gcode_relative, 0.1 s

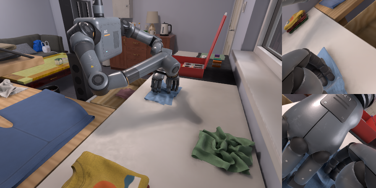R 529 -39 777, 0 1 -100, 5 100 1, 30, tips 16 22 123, 26 71 124, 6 68 125, -14 68 121. L 441 -39 777, -1 -1 -100, 5 100 -1, 28, tips 17 -23 123, 25 -68 124, 6 -67 124, -14 -68 121. Base. Camera 670 -877 1199, -32 82 -47, 93 37 0

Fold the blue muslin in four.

T1 G91 G1 X0.0 Y0.0 Z0.0 A0.0 B0.0 C0.0 S38.1
T1 M100 (thumb) 0.5 -1.0 0.0
T1 M100 (index) -0.4 1.0 0.0
T1 M100 (middle) 0.0 1.0 0.0
T1 M100 (ring) -0.1 1.1 0.0
T2 G91 G1 X0.0 Y0.0 Z0.0 A0.0 B0.0 C0.0 S35.5
T2 M100 (thumb) 0.5 1.6 0.5
T2 M100 (index) 0.1 -1.0 0.0
T2 M100 (middle) 0.0 -1.1 0.0
T2 M100 (ring) -0.1 -1.0 0.0
